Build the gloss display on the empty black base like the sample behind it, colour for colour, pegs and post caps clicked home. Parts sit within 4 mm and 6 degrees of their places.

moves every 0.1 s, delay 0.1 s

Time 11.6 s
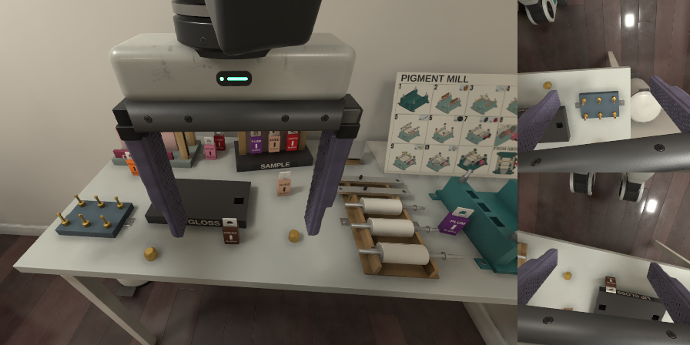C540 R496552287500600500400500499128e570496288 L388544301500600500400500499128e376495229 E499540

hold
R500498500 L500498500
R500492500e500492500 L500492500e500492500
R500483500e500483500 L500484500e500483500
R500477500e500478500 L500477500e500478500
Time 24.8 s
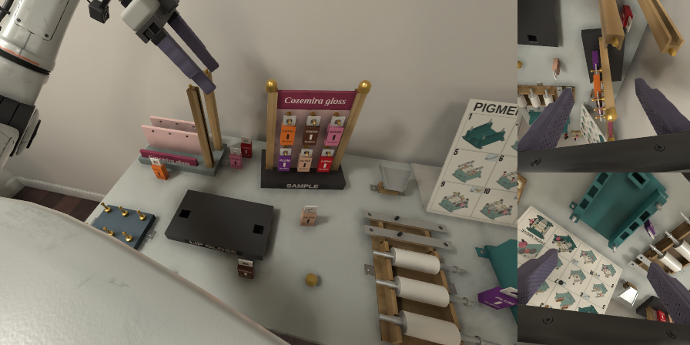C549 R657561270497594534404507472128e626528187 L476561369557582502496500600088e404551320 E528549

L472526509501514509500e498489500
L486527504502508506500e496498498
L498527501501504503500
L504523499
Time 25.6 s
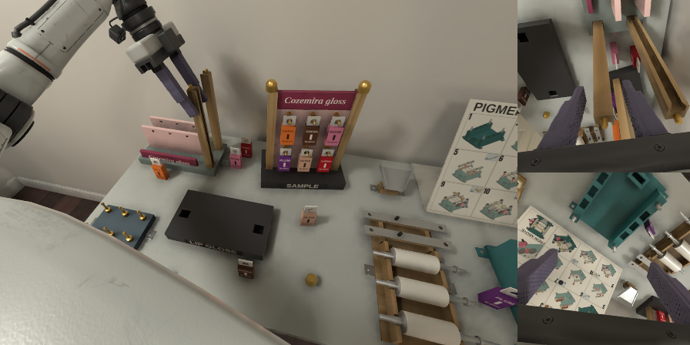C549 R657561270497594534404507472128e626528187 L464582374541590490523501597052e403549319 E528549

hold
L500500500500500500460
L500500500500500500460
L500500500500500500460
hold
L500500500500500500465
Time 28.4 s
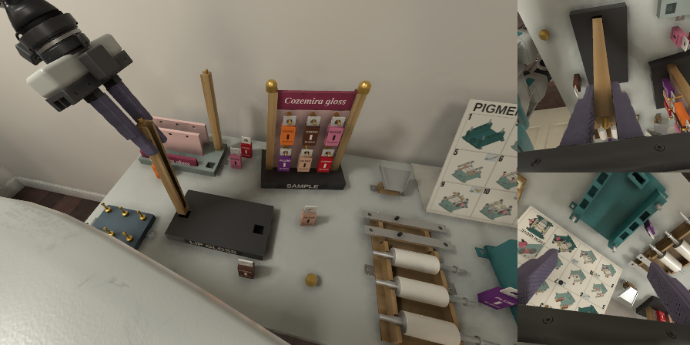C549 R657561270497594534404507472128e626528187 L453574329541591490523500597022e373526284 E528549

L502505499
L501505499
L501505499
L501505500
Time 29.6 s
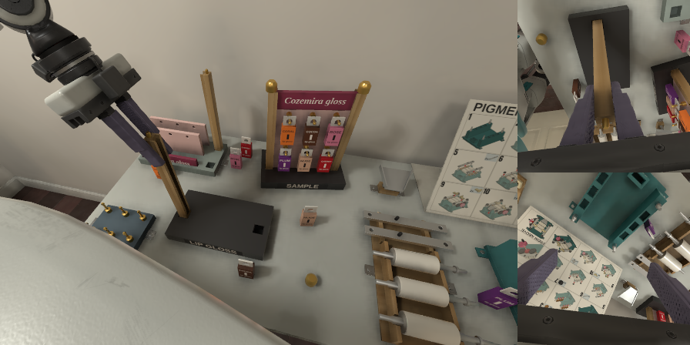C549 R657561270497594534404507472128e626528187 L454581329541591490523500597022e372526284 E528549

L501505500
hold
L500500500
hold
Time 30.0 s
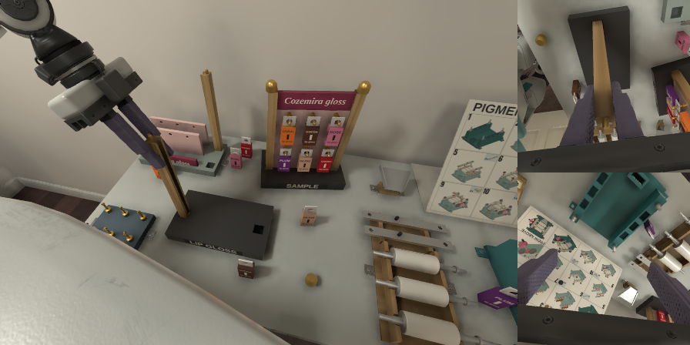C549 R657561270497594534404507472128e626528187 L454582329541591490523500597022e372526284 E528549

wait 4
L501500500500500499530
hold
hold
hold
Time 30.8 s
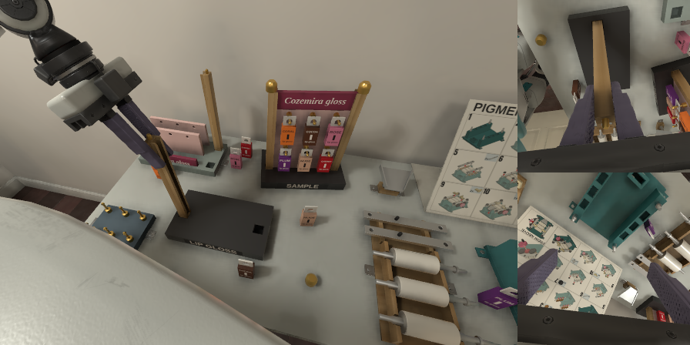C549 R657561270497594534404507472128e626528187 L454582329541591490523500597022e372526283 E528549

L500500500500500500500
hold
hold
hold
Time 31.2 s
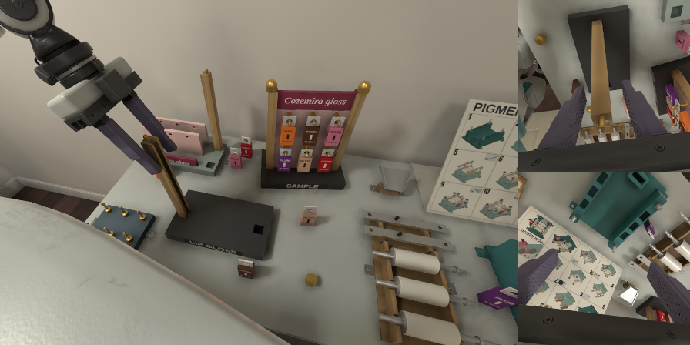C549 R657561270497594534404507472128e626528187 L454582329541591490523500597052e372526283 E528549

hold
hold
hold
L497493501
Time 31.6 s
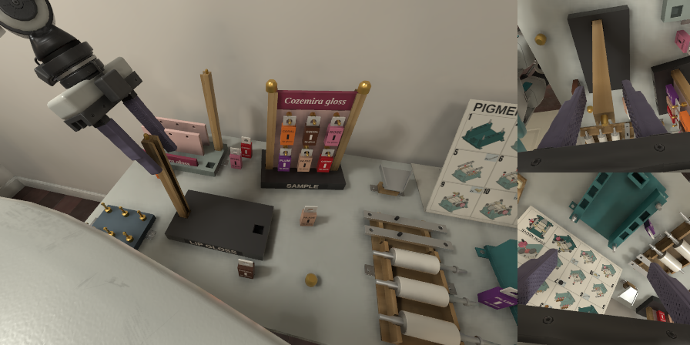C549 R657561270497594534404507472128e626528187 L454582329541591490523500597052e372526283 E528549

L491481502
L487471503
L485467504
L487472510
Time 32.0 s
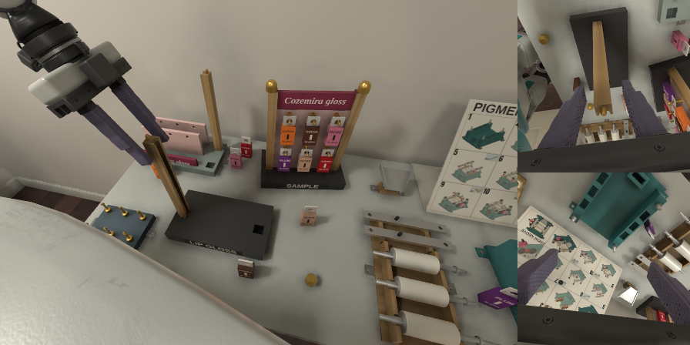C549 R657561270497594534404507472128e626528187 L452577329541591490523500597052e372525282 E528549

L492483518500500501500
L497494531500501502500
L500500546500501503500
L502503557501500503500
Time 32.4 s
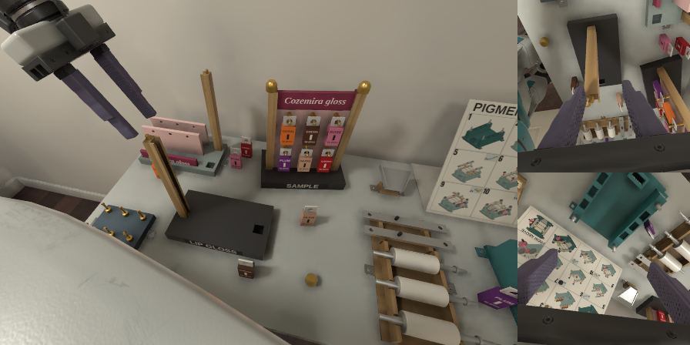C549 R657561270497594534404507472128e626528187 L447566336540591491523500597052e375530290 E528549

L503504562501499503500e544531555
L503504563501499504500e546511548
L503503564502500505500e545491541
L504503561502500505500e542479533
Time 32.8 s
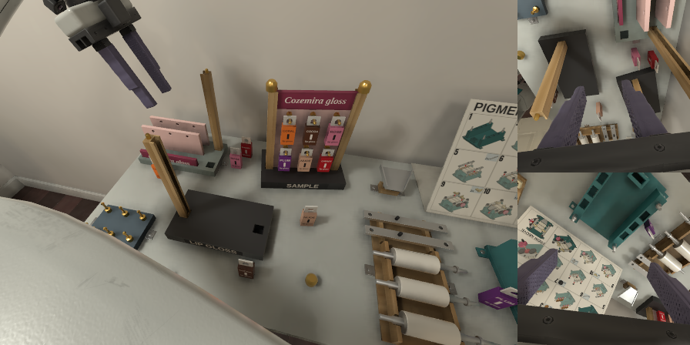C549 R657561270497594534404507472128e626528187 L448567360537592490524501597052e393543313 E528549

Re500502500 L505503556503500505500e543477528
L507503550504499505500
L513504541503499506500
L520505530503500507500
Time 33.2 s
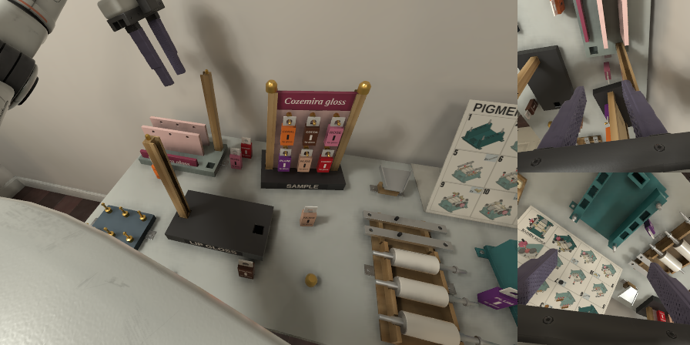C549 R657561270497594534404507472128e626529187 L451569388531595491524501597052e414534326 E528549

L528506515504500508500
L531510503504499508500
L525519498503500506500
L518526498502500504500
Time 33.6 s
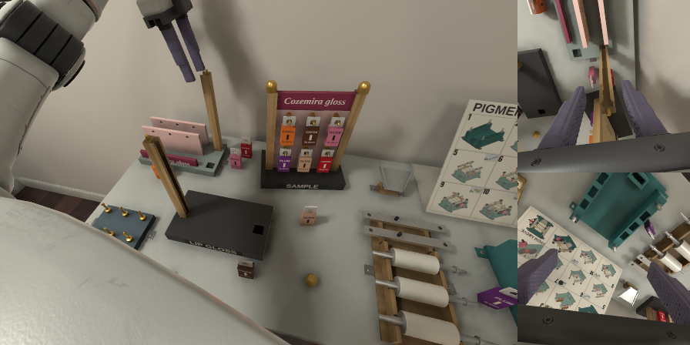C549 R657561270497594534404507472128e626529187 L462572395520598494523501597052e428532331 E528549

L511526498
L506520499
L502510500
hold
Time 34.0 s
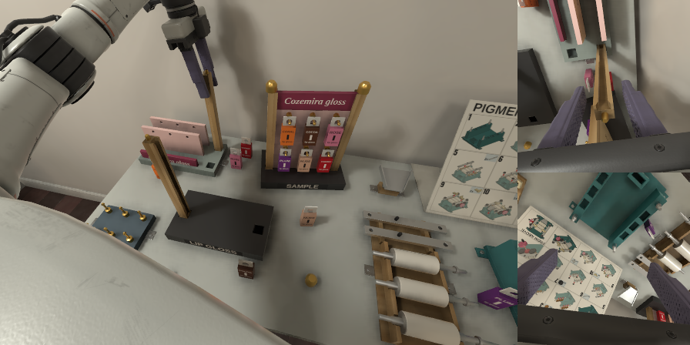C549 R657561270497594534404507472128e626529187 L468583394516599496523500597052e427538330 E528549

hold
hold
L499500500500500500460
L499500500500500500460
L500500500500500500460
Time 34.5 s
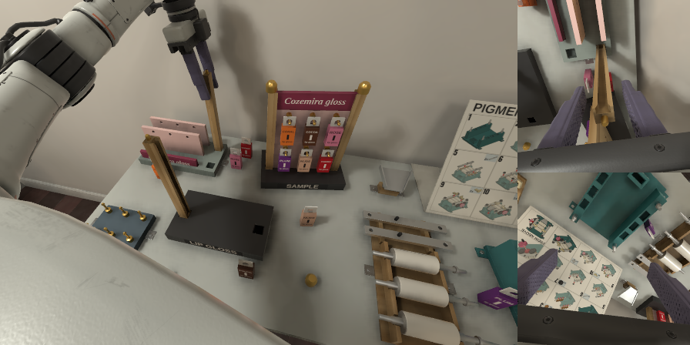C549 R657561270497594534404507472128e626529187 L468583394517599496523500597052e427538330 E528549

hold
hold
L500500500500500500467
hold
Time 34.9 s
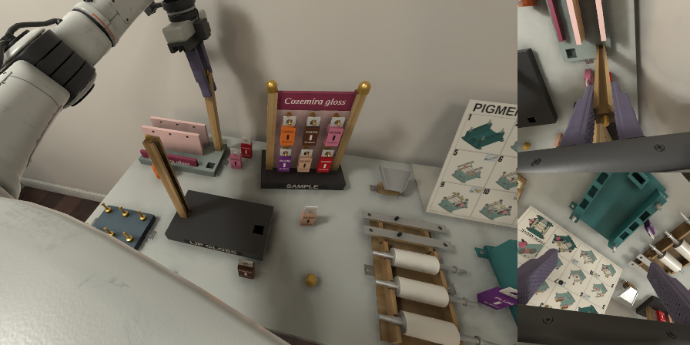C549 R657561270497594534404507472128e626529187 L468583394517599496523500597022e427538330 E528549

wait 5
L500489500
L500478498
L502476492
L504481484
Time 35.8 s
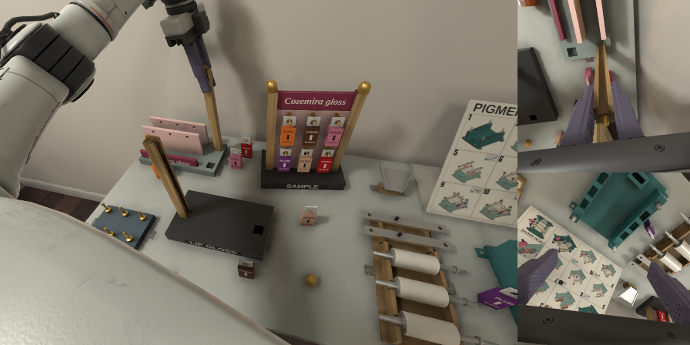C549 R657561270497594534404507472128e626529187 L468579393517599496523500597022e428536331 E528549

L506483472e478496493
L508485459e466492489
L511487448e465495487
L515489443e472495488
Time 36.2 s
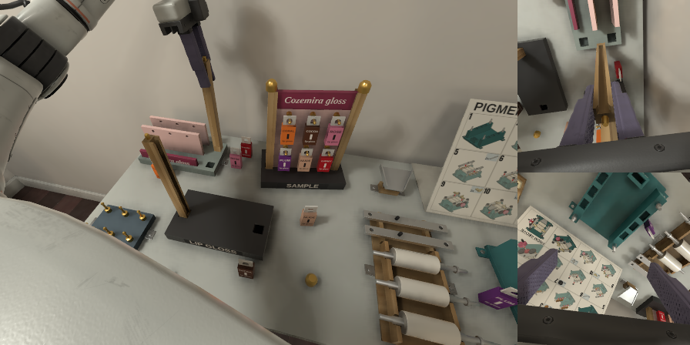C549 R657561270497594534404507472128e626528187 L470571382516599497523499597022e418534328 E528549

L520495442e481495491
L525498443e490498495
L528503445e496501498
L530507446e502501501
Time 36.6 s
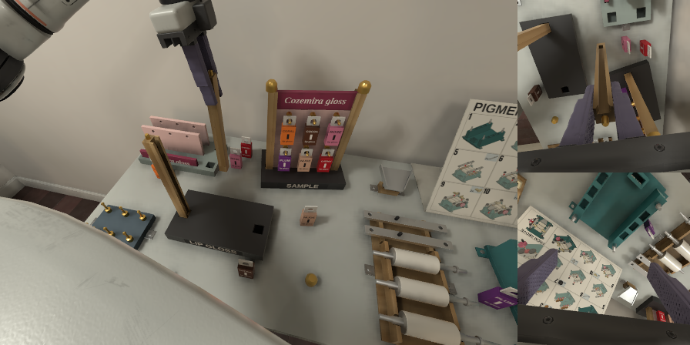C549 R657561270497594534404507472128e626528187 L478568357516599497523499597022e408532324 E528549

L532509447
L533509448
L531509451
L528508456
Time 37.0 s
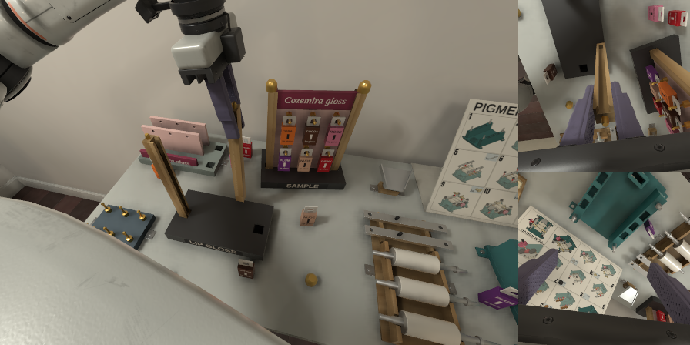C549 R657561270497594534404507472128e626528187 L490571336516599497523499597022e411533325 E528549

L521506467
L514504478
L507502489
L503500496
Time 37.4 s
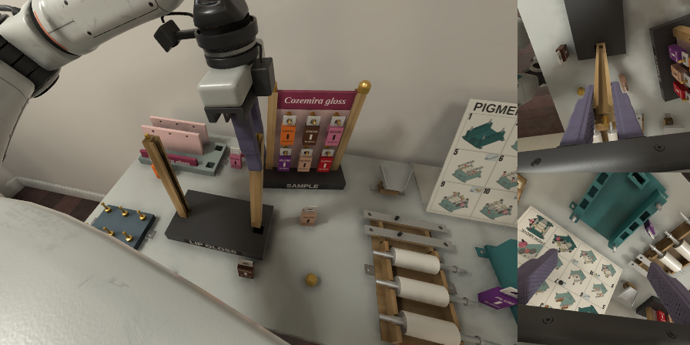C549 R657561270497594534404507472128e626528187 L500574318517599496523500597022e419533328 E528549

hold
hold
hold
hold
L500501501
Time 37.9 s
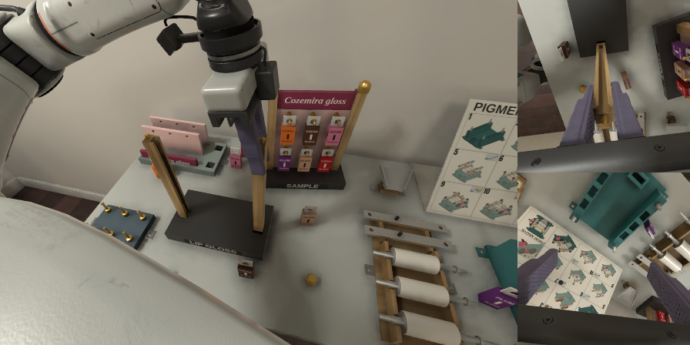C549 R657561270497594534404507472128e626528187 L501574317517598496523500597022e419533328 E528549

L500503501
L500505500
L499506499
L499506500
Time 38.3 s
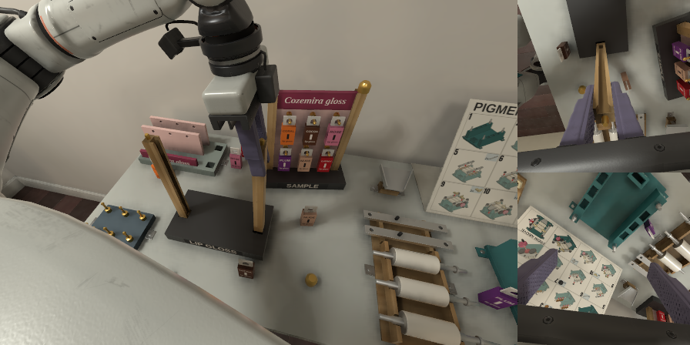C549 R657561270497594534404507472128e626528187 L501576317517598496523500597022e419534328 E528549

L500505500
L500505500
L500506500
L500506500
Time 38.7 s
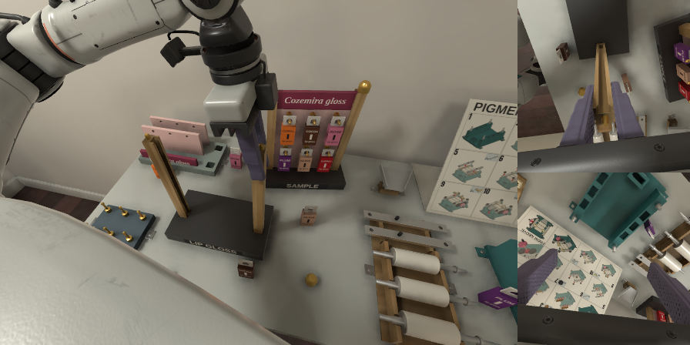C549 R657561270497594534404507472128e626528187 L501578317517598496523500597022e419535328 E528549

L500505500
L500505500
L500505500
L500505500
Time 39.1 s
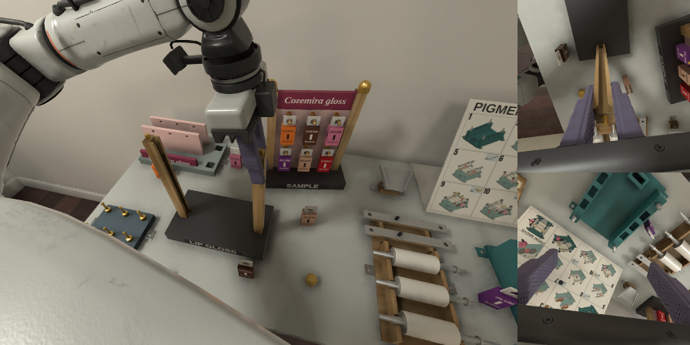C549 R657561270497594534404507472128e626528187 L501581317517598496523500597022e418536328 E528549

L500506500
L500505500
L500503500
hold
hold
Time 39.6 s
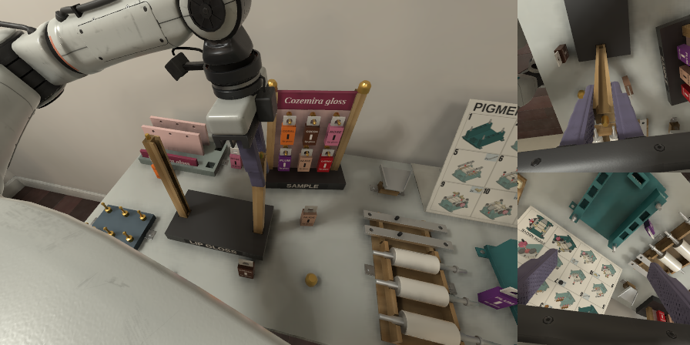C549 R657561270497594534404507472128e626528187 L501583317517598496523500597022e418537328 E528549

L500500500
hold
hold
hold
L500500500500500500514
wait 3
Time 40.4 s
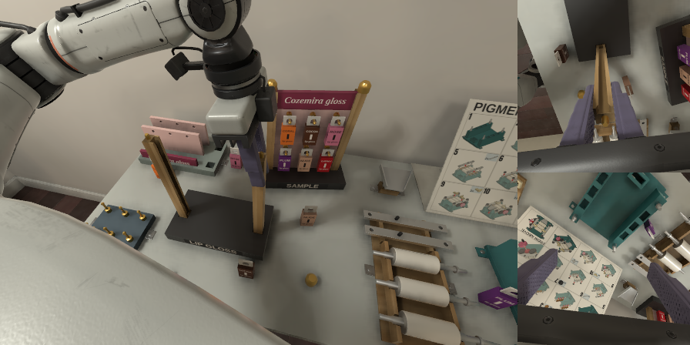C549 R657561270497594534404507472128e626528187 L501583317517598496523500597032e418537328 E528549

hold
hold
hold
hold
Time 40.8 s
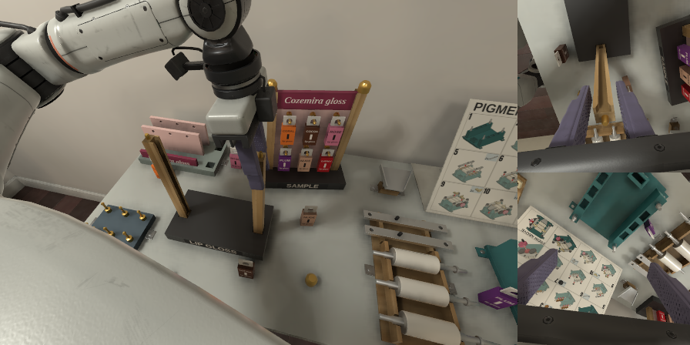C549 R657561270497594534404507472128e626528187 L501583317517598496523500597036e418537328 E528549

hold
hold
L499496500
L497486501
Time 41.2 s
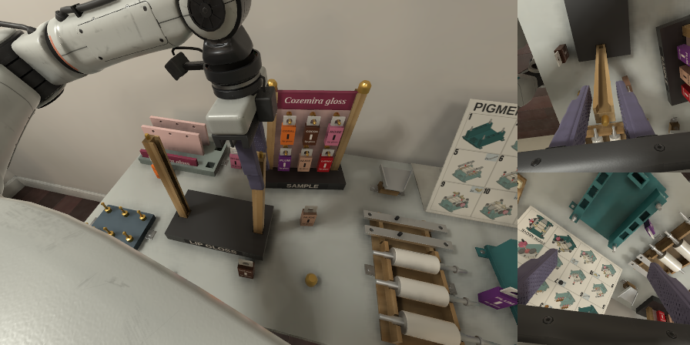C549 R657561270497594534404507472128e626528187 L501582317517598496523500597036e418537328 E528549

L495475502
L494466502
L493467503500500501500
L491479505500500503500
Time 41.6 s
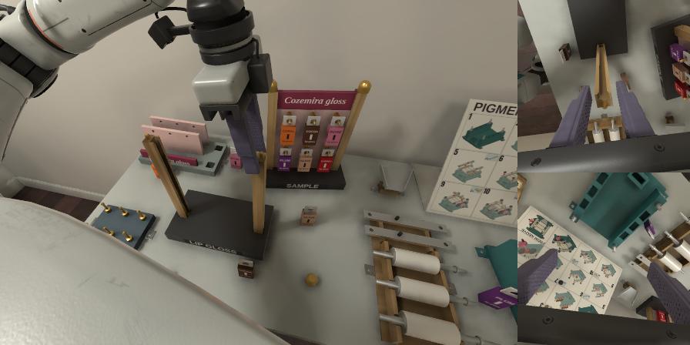C549 R657561270497594534404507472128e626528187 L499570318517598496523500597036e418533328 E528549

L488493509501500504500
L485504514501500504500e493498497
L480511521501500504500e484495493
L472518531501500504500e477501490
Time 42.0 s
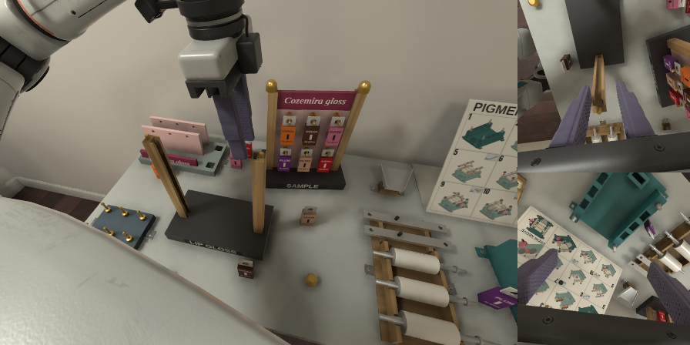C549 R657561270497594534404507472128e626528187 L493569323512599497523500597036e417531327 E528549

L466522538501500504500e476507489
L463525541501500504500
L462526543501500504500
L462526543501500504500
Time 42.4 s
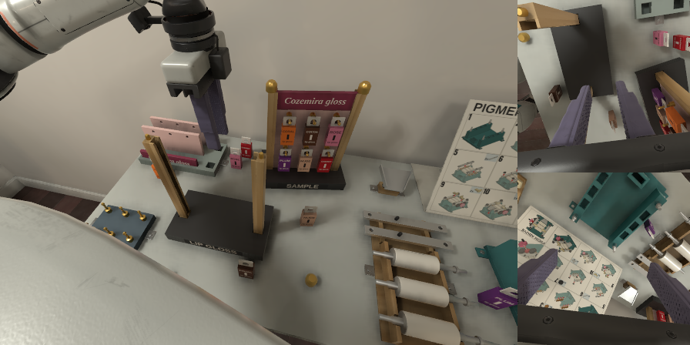C549 R657561270497594534404507472128e626528187 L480577338507600498523500597036e406533323 E528549

L462525543502500504500
L462526543502500504500
L462526544502499504500
L462525544502499503500
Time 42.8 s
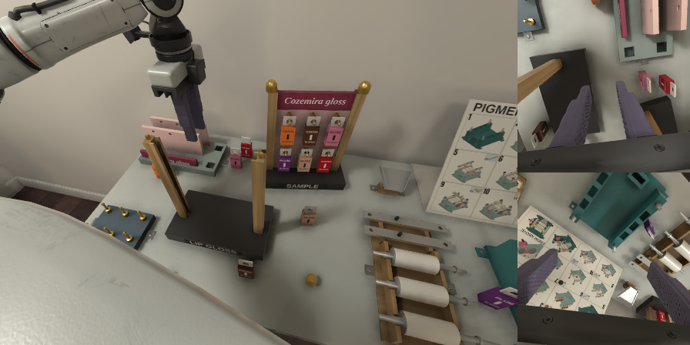C549 R657561270497594534404507472128e626528187 L461590359500600499523501597036e400537319 E528549

L462525544502500503500e499501500
L462526544502500504500e505503503
L464525543502500504500e509504506
L467525539502500503500e512507508
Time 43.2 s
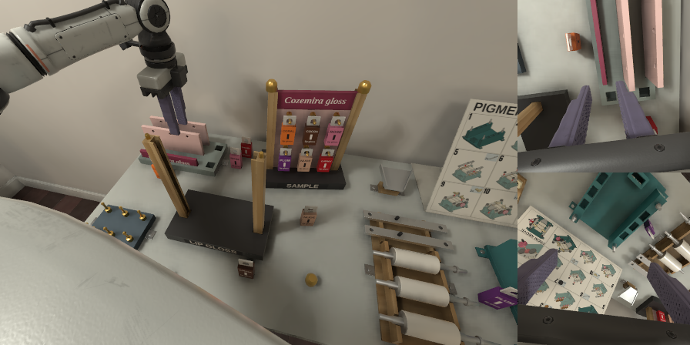C549 R657561270497594534404507472128e626528187 L446600376496600500523501597036e401539319 E528549

L473525533502500503500e512510506
L483528522
L493529513
L499526506
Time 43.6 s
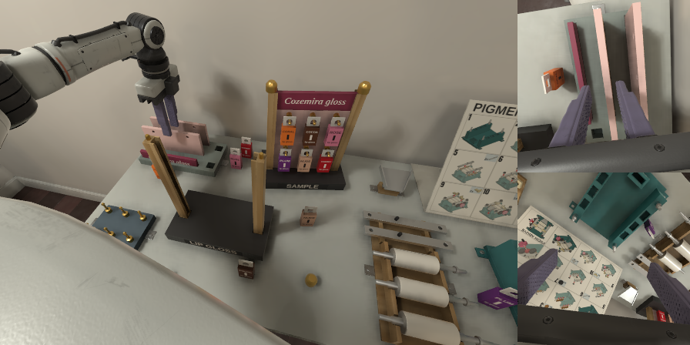C549 R657561270497594534404507472128e626528187 L434613390492600501523501597036e406543322 E528549

L500519502
L501509500
hold
hold
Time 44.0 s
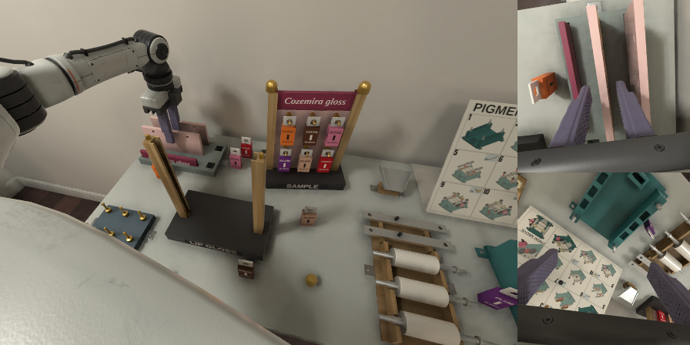C549 R657561270497594534404507472128e626528187 L434620391492600502523500597036e407546323 E528549

hold
L500500500500500500464
hold
hold
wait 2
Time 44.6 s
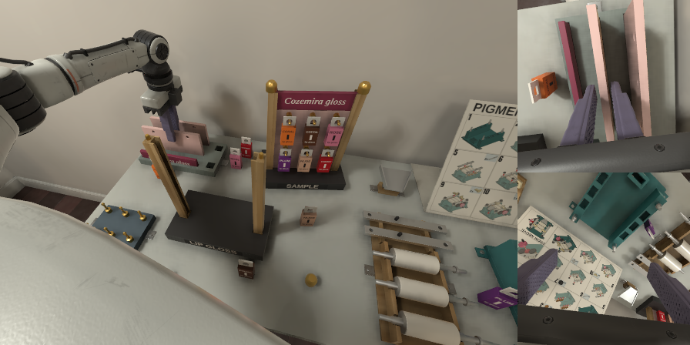C549 R657561270497594534404507472128e626528187 L434620391492600502523500597011e407546322 E528549

hold
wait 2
L500489500
L501478499
L504471495
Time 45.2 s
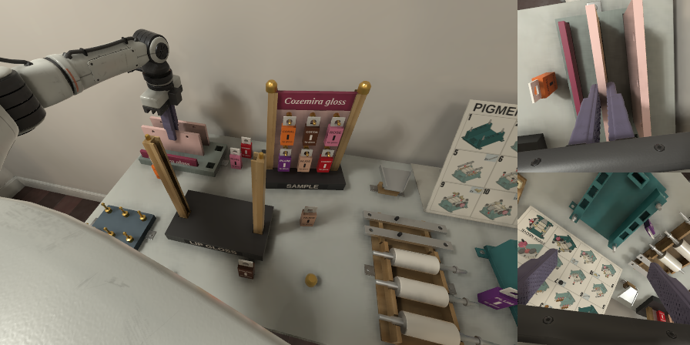C549 R657561270497594534404507472128e626528187 L434619391492600502523500597010e407545322 E528549

L509469489
L517466481
L524464474499500499500
L527461469499500498500
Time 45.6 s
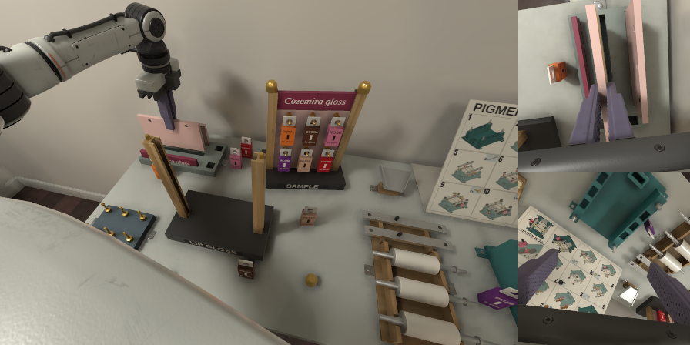C549 R657561270497594534404507472128e626528187 L438605386492600502523500597010e404541321 E528549

L528459468
Re500500501 L528459467499500499500e499487500
L530459467499500498500e503486502
L530459467e507486504
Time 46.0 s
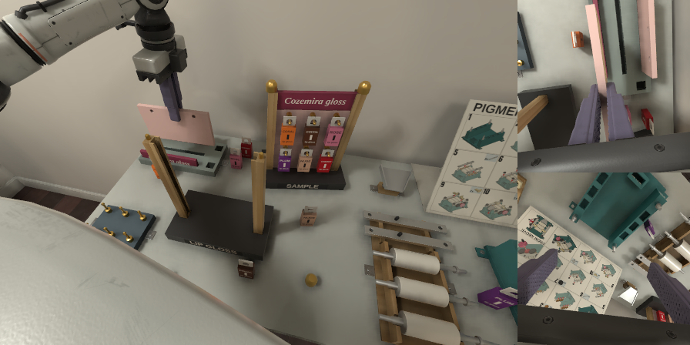C549 R657561270497594534404507472128e626528187 L450587373493600502523499597010e402536320 E528549

L530459467498501498500e508482504
L529458467e509473503
L529458467499500499500e510465501
L530459467499500498500e511460498
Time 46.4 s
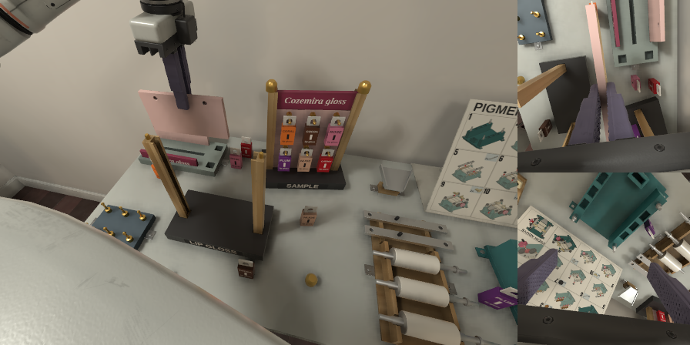C549 R657561270497594534404507472128e626528187 L461571360496600501523500597010e404528321 E528549

L529459466e511458495
L527461463499500498500e510460492
L523466460499500498500e507464489
L514476459499500498500e500476489
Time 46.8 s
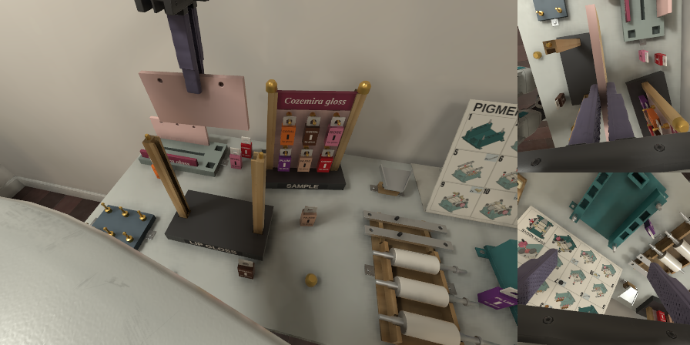C549 R657561270497594534404507472128e626528187 L474552343498600501523500597010e409510319 E528549

L506486461499500498500e494489491
L499495469499500498500
L497500478499501498500
L498501488
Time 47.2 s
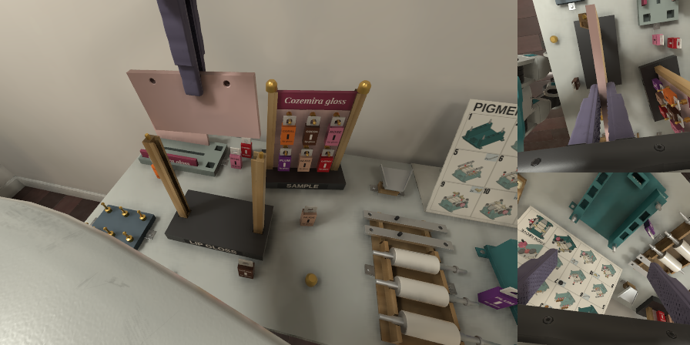C549 R657561270497594534404507472128e626528187 L478544328500600501523499597010e408503315 E528549

L499501497499500500500
hold
hold
L500505499
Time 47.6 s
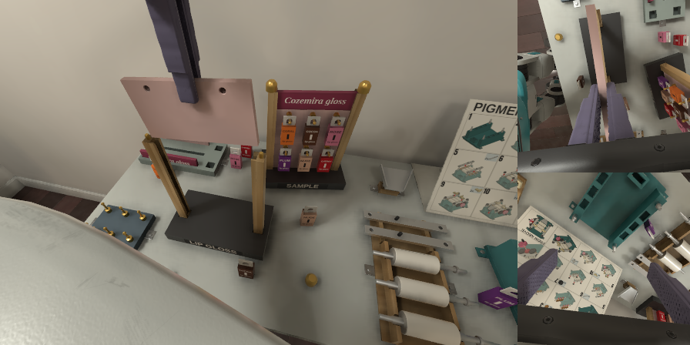C549 R657561270497594534404507472128e626528187 L477545323502600499524500597010e406504315 E528549

L501509498
L500509499500499500500
L499507500
L497505501
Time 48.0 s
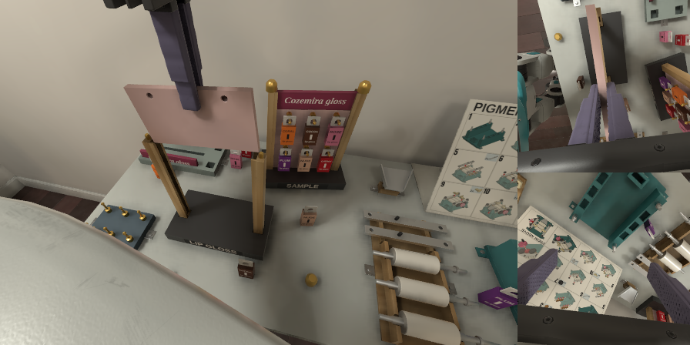C549 R657561270497594534404507472128e626528187 L477547323501600499524500597010e406505315 E528549

L495504501
L496505501
L499506500500500501500
L501508500500500502500
